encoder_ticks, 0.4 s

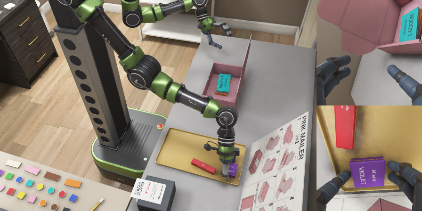R joints 8 32 49 -40 -69 -87, 675 -371 23, 16 1 -99, -5 100 0, 64, tips 0 -41 145, 12 39 147, -12 40 147. L joints 27 -12 113 36 -92 -38, 508 244 157, 84 -45 -31, -43 -19 -88, 63, tips 0 41 145, 12 -40 146, -12 -40 146. Torso joints 694. Base. Camera 715 -1003 1096, -29 60 -75, 93 35 -9
2143,2407,2611,1588,1262,1062,64,0,-41,145,12,39,147,-12,40,147,2356,1911,3333,2454,999,1616,63,0,41,145,12,-40,146,-12,-40,146,694,0,0,2048

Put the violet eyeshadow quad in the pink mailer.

2143,2406,2611,1588,1263,1062,39,0,-36,145,12,33,147,-12,31,147,2356,1911,3333,2454,999,1616,63,0,40,145,12,-40,146,-12,-40,146,694,0,0,2048
